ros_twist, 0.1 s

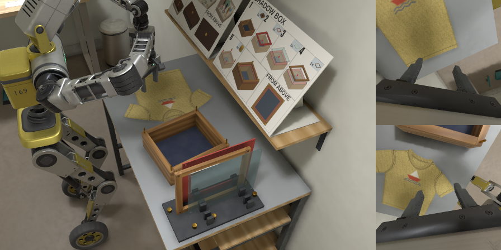R 411 -111 1009, 0 0 -100, -81 -59 0, 69. L 461 175 986, 0 0 -100, -79 61 0, 70. Base. Camera 161 -1236 1945, 24 65 -72, 94 -35 0

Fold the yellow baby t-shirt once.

right_twist: {linear: {x: 0.023, y: 0.026, z: -0.102}, angular: {x: 0.00, y: -0.03, z: -0.63}}
right_gripper: {position: 0.064}
left_twist: {linear: {x: -0.023, y: 0.022, z: -0.099}, angular: {x: -0.06, y: 0.00, z: 0.62}}
left_gripper: {position: 0.065}
cmd_vel: {linear: {x: 0.000, y: 0.000}, angular: {z: 0.00}}
